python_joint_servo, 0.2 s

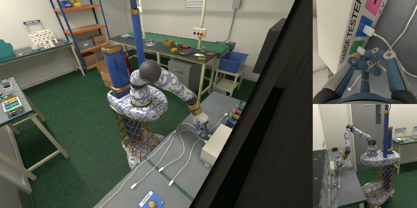R joints 31 53 55 128 56 -48 121, 546 86 56, 58 -3 -81, -80 11 -58, 14, tips 0 29 103, 8 4 139, -6 5 138. Torso joints 522. Base. Camera 724 -496 759, -56 54 -63, 73 68 -7
arm.servo_j([0.544, 0.920, 0.955, 2.231, 0.984, -0.842, 2.107])
arm.gripper.move(0.014)
arm.move_thumb(0.000, 0.029, 0.103)
arm.move_index(0.008, 0.004, 0.139)
arm.move_middle(-0.006, 0.005, 0.138)
torso.move(0.522)
base.move(0.000, 0.000, 0.000)

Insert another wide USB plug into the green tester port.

arm.servo_j([0.542, 0.959, 0.946, 2.257, 0.825, -0.929, 2.214])
arm.gripper.move(0.012)
arm.move_thumb(0.000, 0.028, 0.102)
arm.move_index(-0.003, 0.000, 0.134)
arm.move_middle(0.009, -0.005, 0.125)
